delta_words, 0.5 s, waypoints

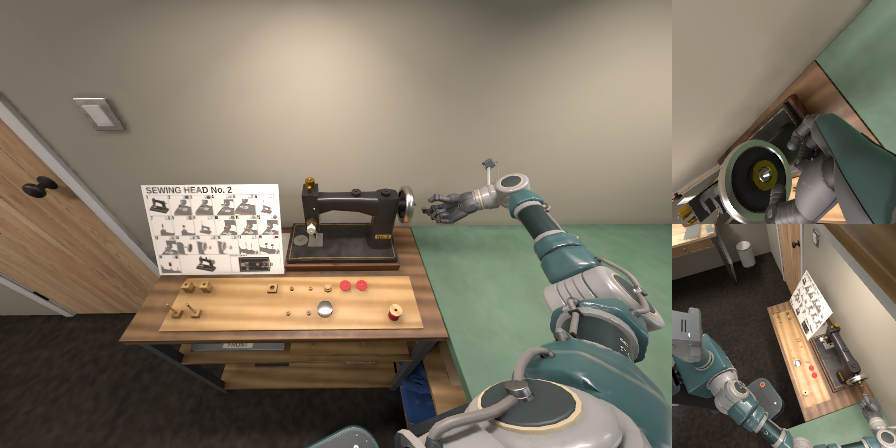R 271 440 542, -100 2 0, 1 91 42, 28, tips 16 17 107, 16 78 108, 6 43 74, -10 40 66, -21 39 60. Base. Head -21 44. Camera 653, 0 69 72, 100 0 0

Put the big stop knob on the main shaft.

R right 6 away 1 tipaway 0 open 6t502495508i500507510m499503513r500500500l500500499 B500500500
